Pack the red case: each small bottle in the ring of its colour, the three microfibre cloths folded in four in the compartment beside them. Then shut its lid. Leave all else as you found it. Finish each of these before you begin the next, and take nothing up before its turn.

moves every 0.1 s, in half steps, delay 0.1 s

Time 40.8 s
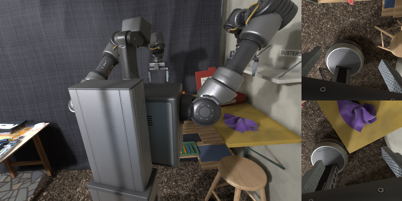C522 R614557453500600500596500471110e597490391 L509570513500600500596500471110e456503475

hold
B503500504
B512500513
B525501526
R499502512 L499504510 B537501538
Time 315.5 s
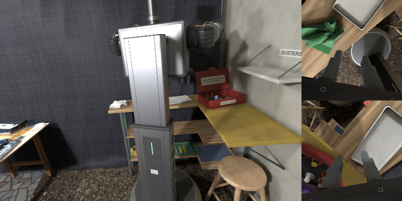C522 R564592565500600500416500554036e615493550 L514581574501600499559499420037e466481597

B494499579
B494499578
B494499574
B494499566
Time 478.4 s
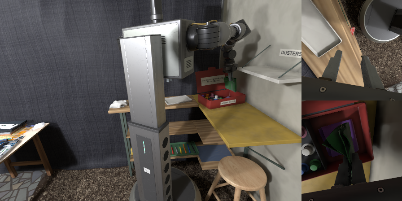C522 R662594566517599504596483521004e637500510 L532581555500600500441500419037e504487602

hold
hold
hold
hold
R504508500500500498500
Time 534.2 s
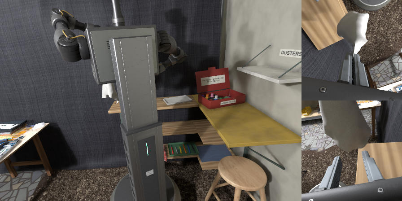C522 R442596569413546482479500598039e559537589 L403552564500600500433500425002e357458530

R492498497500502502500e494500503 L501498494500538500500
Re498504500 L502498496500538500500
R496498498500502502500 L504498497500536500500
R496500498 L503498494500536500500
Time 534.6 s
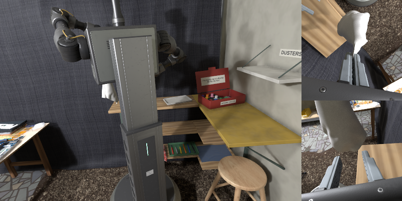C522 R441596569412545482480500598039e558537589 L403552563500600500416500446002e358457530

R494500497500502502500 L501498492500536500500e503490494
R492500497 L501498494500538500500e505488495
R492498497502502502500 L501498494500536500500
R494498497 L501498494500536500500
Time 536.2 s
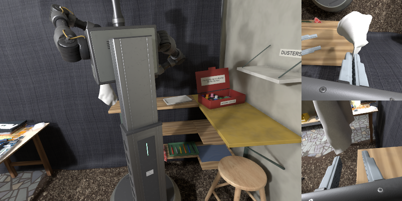C522 R437596569410542485484500599039e556540589 L405551561500600500402500520002e359453528

R498500496 L498500496
hold
L498500496
R498498498
hold
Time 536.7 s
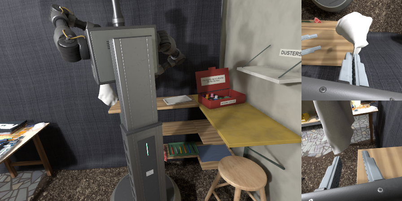C522 R437596569410542485484500599039e556540589 L404551561500600500402500520002e359453528

hold
R498500498 L500498496500516500500
R496500498500502502500 L500498496500530500500e506490497
R494500497 L501498494500538500500
R494498497500502502500 L501498494500538500500
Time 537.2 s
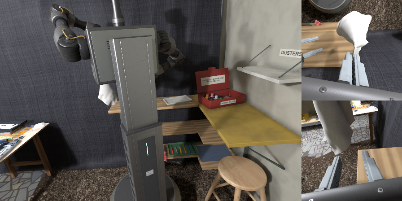C522 R437596569410542486484500599039e555541589 L404551561500600500405500530002e359453528

R494498499 L501498494502536500500
R492500499500502502500 L501498494502536500500
R492500497 L503500494500536500500
R494498497500502502500 L503500494500536500500
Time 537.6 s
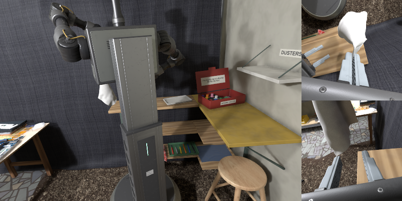C522 R435596569410540486485500599039e555542589 L405551560500600500416500554002e360451527

R494498497 L503498494500536500500
R494500497500502502500 L501498494500538500500
R494500497 L501498494500538500500
R494500497500502502500 L501498494500536500500e506490497
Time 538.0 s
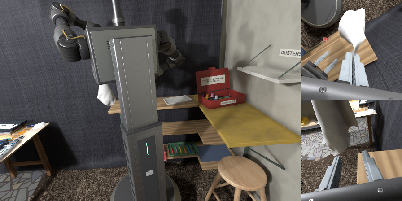C522 R434596568409539487486500599039e554543589 L405551560500600500432500574002e360451527

R492498497 L503498494500536500500
R494498497502502502500 L503500494500536500500
R494498497 L503500494500538500500
R494500497500502502500 L501498494500538500500
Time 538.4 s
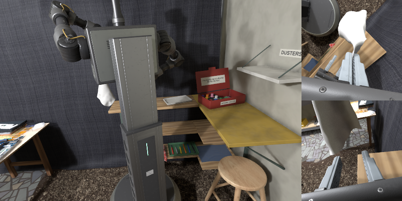C522 R433596568408538489487500599039e553544588 L405551559500600500453500588002e361449526

R494500497 L501498494500536500500
R494500497500502502500 L501498494500536500500
R494498497 L501498494500538500500
R494500497500502502500 L501498494500538500500
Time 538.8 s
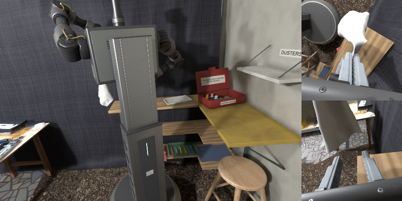C522 R432596568408537489489500599039e552545588 L406551558500600500478500598002e362449526

R494498499 L501498494500536500500
R492500497500502502500 L503498494500536500500e507492495
R492498497 L503500494500536500500
R495500495500502502500 L503500494500536500500
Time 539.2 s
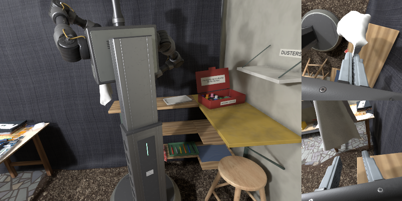C522 R430596568407536491490500599039e552546588 L406550558500600500504500600002e362448525

R494498497 L501498494500536500500
R494500497500502502500 L501498494500536500500
R494498499 L501498494500538500500
R494500497 L501498494500536500500
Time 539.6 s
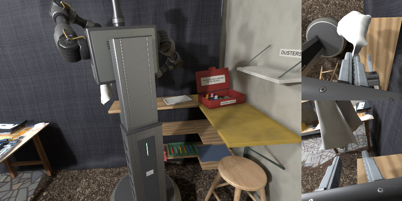C522 R429596568407535492491500600039e551548588 L406550557500600500530500596002e363447525

R494498497500502500500 L501498494500530500500
L500500496500522500500
L500500496
hold
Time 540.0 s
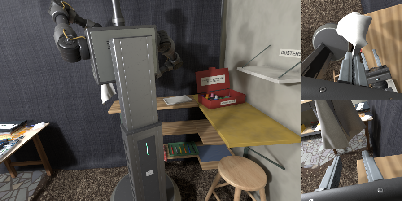C522 R428596568406535492492500600039e550548588 L406550556500600500550500587002e363446525

hold
hold
hold
hold
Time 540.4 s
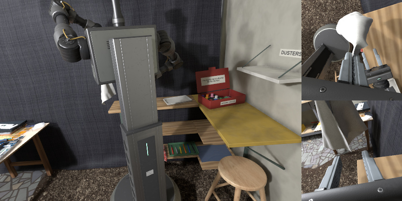C522 R428596568406535492492500600039e550548588 L407550556500600500551500586002e363446525

hold
hold
hold
hold
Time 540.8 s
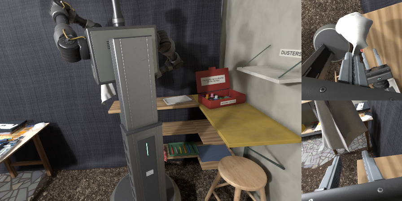C522 R428596568406535492492500600039e550548588 L407550556500600500551500586002e363446525

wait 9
R492502497500494502500
R485504494500488504497
R477508493500480504500e468490518
R471510490500474504500e457490521
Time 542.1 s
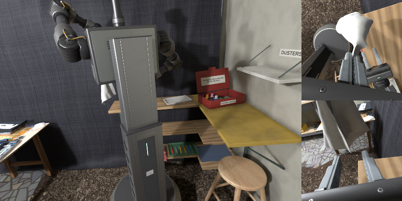C522 R427596568406533489488500599039e549549588 L407550556500600500551500586002e363446525

R467510490500470504500
R467510488500472504500
R471508488502482502500
R473508487
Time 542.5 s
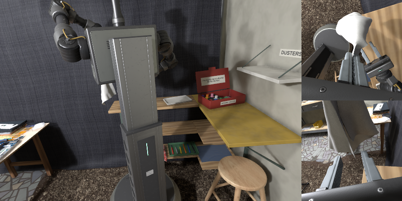C522 R420598566409530471470500595036e539547592 L406550556500600500550500586002e363446525

R475508489
R477508489
R481506492 L500500498500502500500
R485504492
